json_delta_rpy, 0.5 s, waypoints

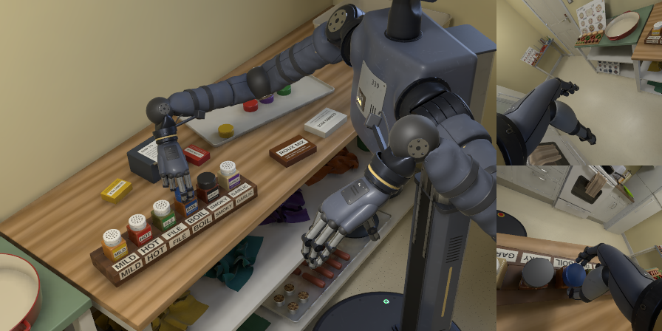R 550 -217 116, 0 0 -100, -2 100 0, 57, tips 15 11 124, 24 82 125, 6 82 125, -10 40 66, -21 39 59. L 374 440 463, 0 0 -100, -100 0 0, 96, tips 15 12 123, 21 -106 124, 4 -106 125, -13 -107 122, -28 -104 102. Base. Camera 692 1162 1238, -18 -77 -61, -96 28 -6

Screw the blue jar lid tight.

{"right": {"position": {"x": 0.0, "y": 0.2, "z": -3.4}, "rotation": {"roll": 0.0, "pitch": 0.0, "yaw": -0.1}, "grip": 0.49, "thumb": {"thumb_x": 0.1, "thumb_y": 4.8, "thumb_z": 0.0}, "index": {"index_x": -1.0, "index_y": -4.1, "index_z": 0.0}, "middle": {"middle_x": -0.5, "middle_y": -7.3, "middle_z": 0.1}, "ring": {"ring_x": -0.1, "ring_y": 0.1, "ring_z": -0.1}, "little": {"little_x": 0.0, "little_y": 0.0, "little_z": -0.3}}, "left": {"position": {"x": -0.1, "y": 0.0, "z": 0.0}}}
